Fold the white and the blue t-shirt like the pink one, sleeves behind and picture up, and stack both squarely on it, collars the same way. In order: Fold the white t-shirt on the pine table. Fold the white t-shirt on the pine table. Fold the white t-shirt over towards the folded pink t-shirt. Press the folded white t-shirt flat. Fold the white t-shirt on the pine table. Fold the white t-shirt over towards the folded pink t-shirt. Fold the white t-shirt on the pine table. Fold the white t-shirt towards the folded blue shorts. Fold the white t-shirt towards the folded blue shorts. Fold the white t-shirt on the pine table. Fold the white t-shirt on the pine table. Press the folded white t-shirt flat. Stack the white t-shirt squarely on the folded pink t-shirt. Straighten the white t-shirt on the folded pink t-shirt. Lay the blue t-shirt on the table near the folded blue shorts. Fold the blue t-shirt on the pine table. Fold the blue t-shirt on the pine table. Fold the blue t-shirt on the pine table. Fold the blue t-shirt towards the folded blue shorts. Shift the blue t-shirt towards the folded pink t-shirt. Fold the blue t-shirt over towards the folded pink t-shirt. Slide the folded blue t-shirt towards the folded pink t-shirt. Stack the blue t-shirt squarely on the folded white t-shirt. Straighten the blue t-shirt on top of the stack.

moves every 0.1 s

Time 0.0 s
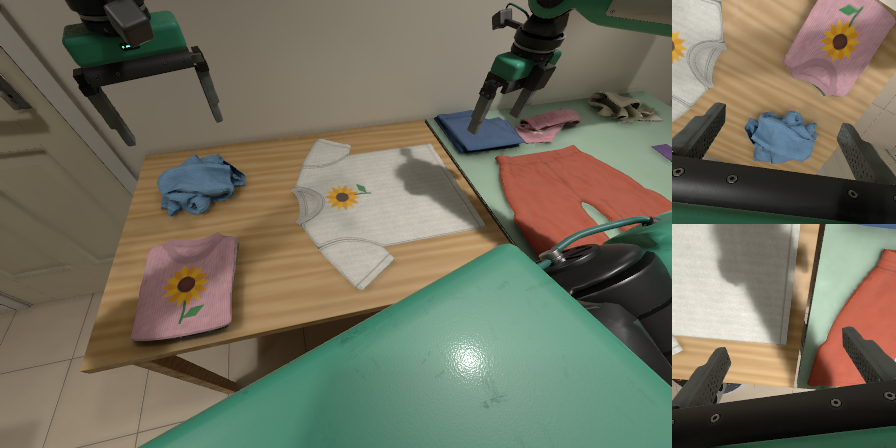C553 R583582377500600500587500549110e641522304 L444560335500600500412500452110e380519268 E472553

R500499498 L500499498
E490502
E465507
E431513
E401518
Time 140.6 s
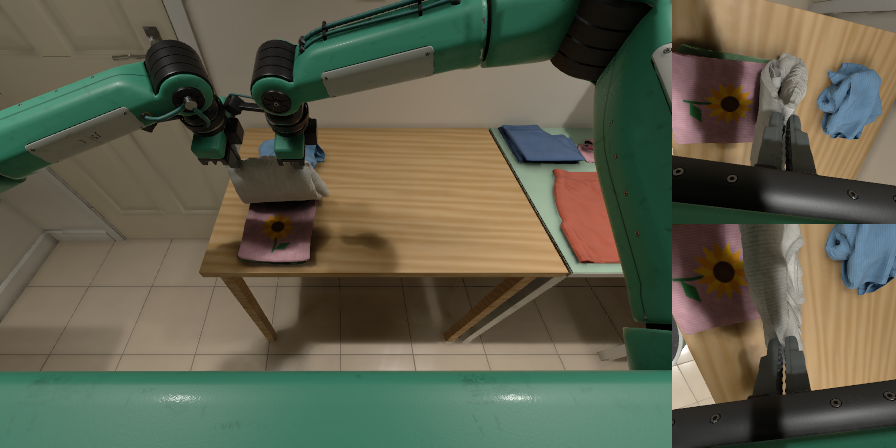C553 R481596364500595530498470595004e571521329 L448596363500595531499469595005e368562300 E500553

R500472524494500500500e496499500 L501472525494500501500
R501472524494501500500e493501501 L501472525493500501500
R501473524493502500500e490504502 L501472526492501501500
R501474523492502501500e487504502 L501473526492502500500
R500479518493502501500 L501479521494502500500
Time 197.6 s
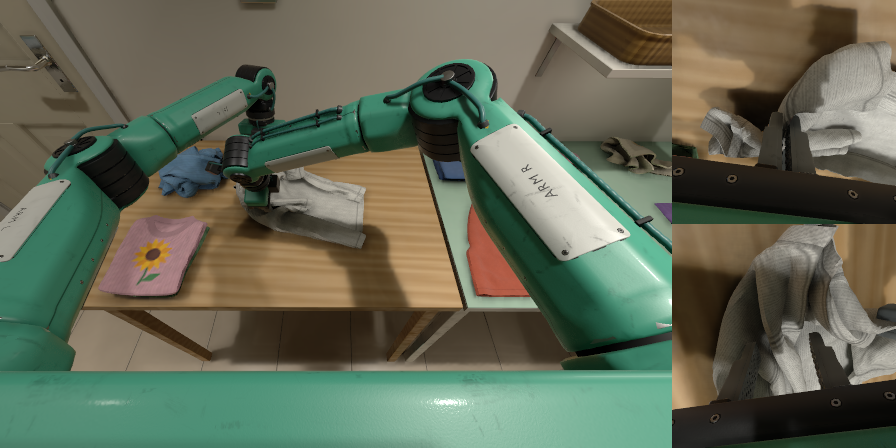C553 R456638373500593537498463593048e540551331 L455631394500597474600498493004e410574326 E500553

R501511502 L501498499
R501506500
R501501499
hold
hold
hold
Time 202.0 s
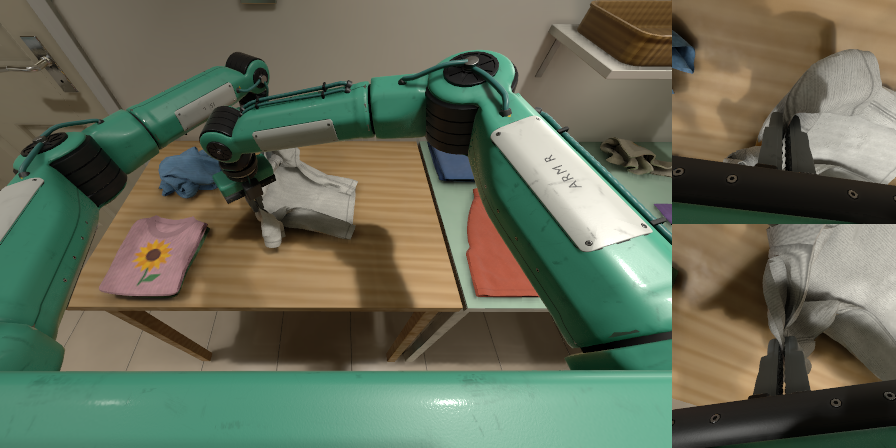C553 R454625355500599511583494556004e544547332 L453625402500600497600500501004e404571324 E500553

R500495491496517501500 L500496501
R501494492496516501500 L501495501502500500500
R500495492497516501500 L501496501
R500496492497517501500 L500496500
R500497492497517501500 L500496500501499500500
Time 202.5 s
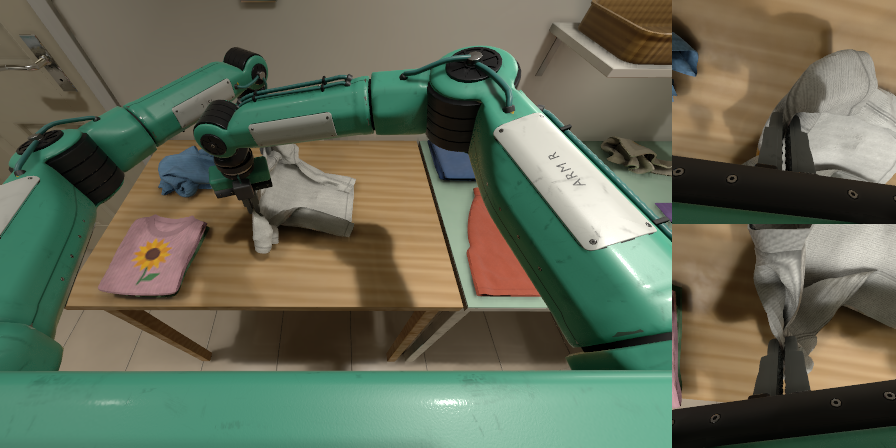C553 R454622351500600504596498528004e544546332 L453623403501600499600499501004e403570324 E500553

R501497493498516501500 L500496500
R500498494498516500500 L501496500501500501500
R500498495498513500500e498498499
R500499496498510500500e498498499 L501498499
R501498498e499501500
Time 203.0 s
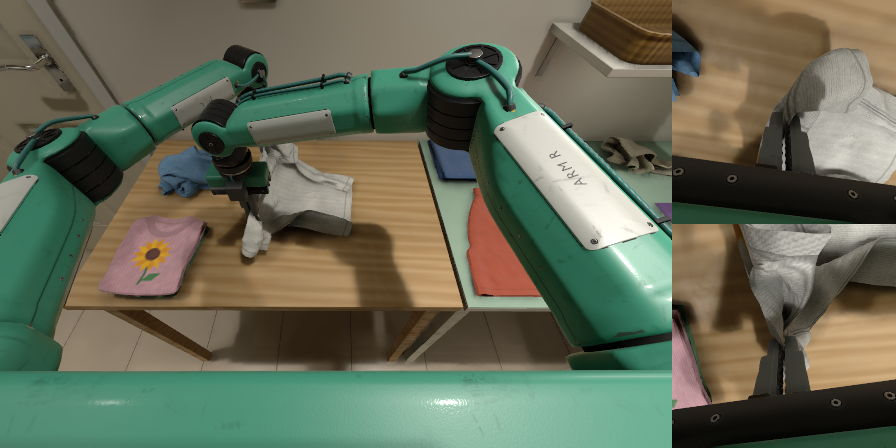C553 R454622348500600501600500503004e544545332 L453622403500600500600500501004e403570324 E500553

R501499498500502500500
hold
hold
hold
hold
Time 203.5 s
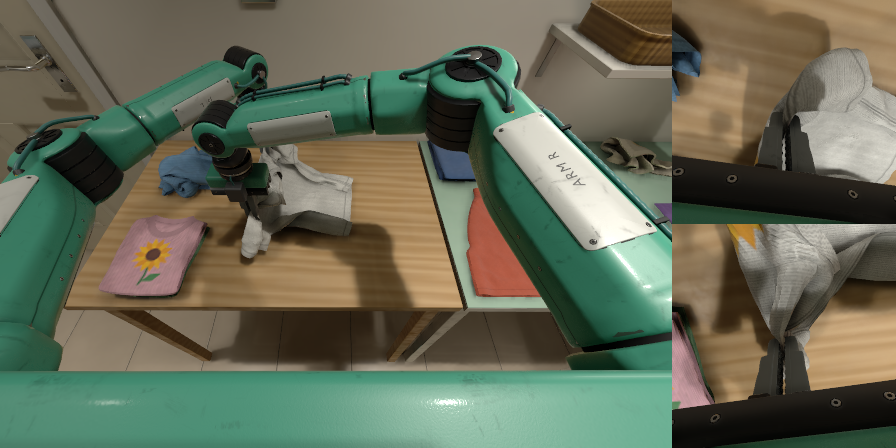C553 R454622348500600501600500502004e544546332 L453622403500600500600500501004e403570324 E500553

hold
hold
hold
hold
hold
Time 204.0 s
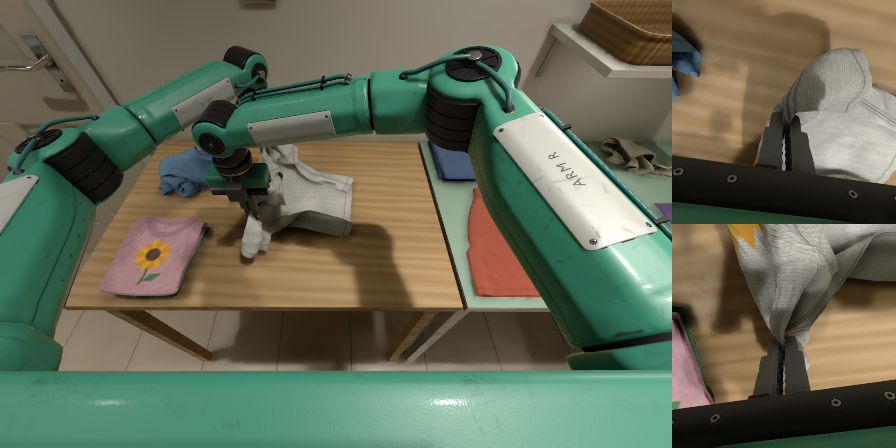C553 R454622348500600501600500502004e544546332 L453622403500600500600500501004e403570324 E500553

hold
hold
hold
hold
B502499500
B510494500
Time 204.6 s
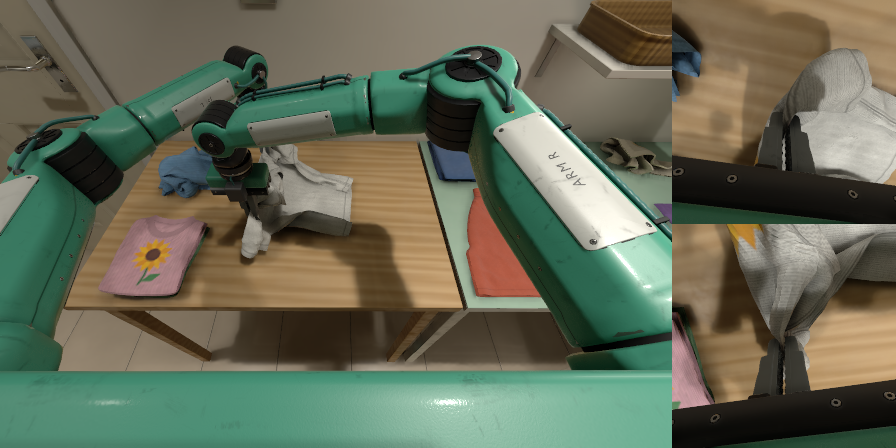C553 R454622348500600501600499502004e544546332 L453622403500600500600500501004e403570324 E500553

B521487499
L503500502500500500500 B529482499
L504501502 B530482499
L501499499 B523486500
hold
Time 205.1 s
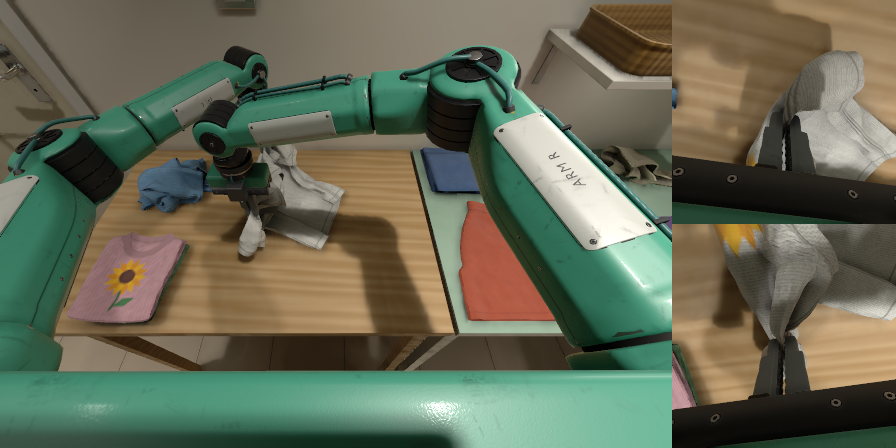C554 R453622347500600500600500502004e543546329 L452623402500600499600500501004e402570321 E500553

hold
hold
hold
hold
hold
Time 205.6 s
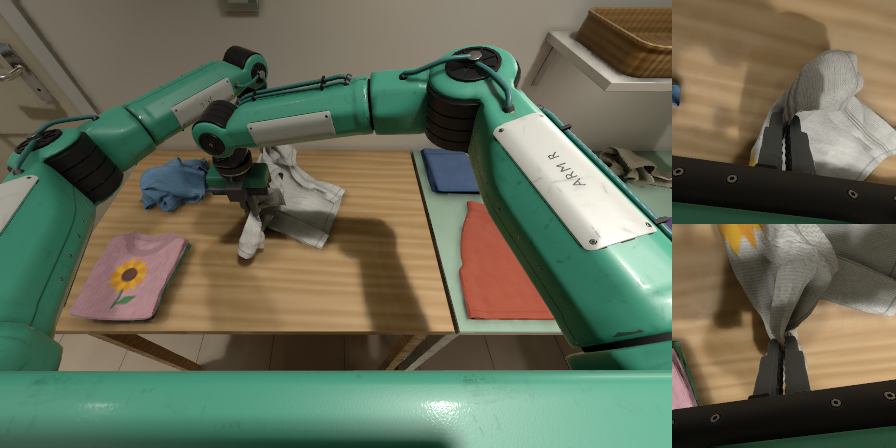C553 R454622348500600500600500502004e544546332 L453622403500600500600500501004e403570323 E500553

hold
hold
hold
hold
hold
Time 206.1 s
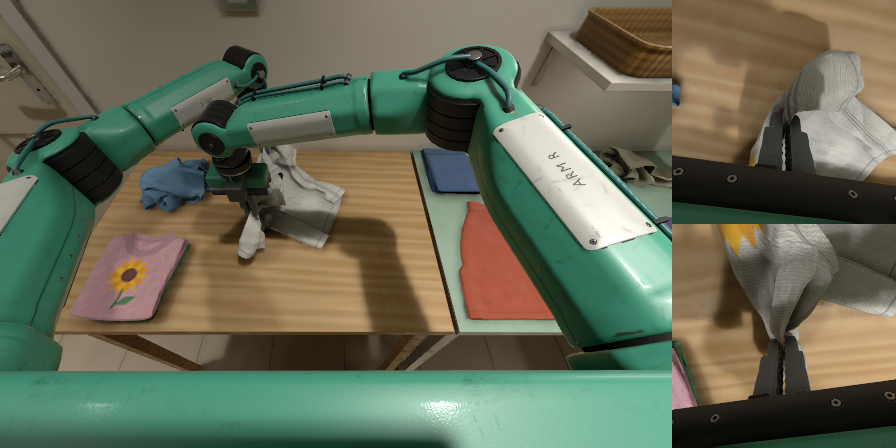C553 R454622348500600501600500502004e544546332 L453622403500600500600500501004e403570324 E500553

hold
hold
R505492497 L505492497
R509485495501500499500 L509485496501500499500
R515476493 L515476495502500499500
R519471491501500498500 L519471494502499499500
